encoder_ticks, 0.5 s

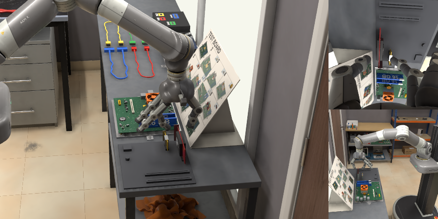R joints -30 56 -59 85 29 78 126, 692 -59 120, 4 0 -100, -100 8 -4, 53, tips 0 -47 176, 30 125 157, 0 30 178, -30 123 159. Torso joints 736. Camera 272 -1519 1106, 21 83 -52, 97 -23 3
1701,2685,1379,3013,2380,2936,3476,53,0,-47,176,30,125,157,0,30,178,-30,123,159,736

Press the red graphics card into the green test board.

1731,2702,1389,2986,2388,2935,3469,25,0,-28,173,30,122,160,0,12,173,-30,123,159,736
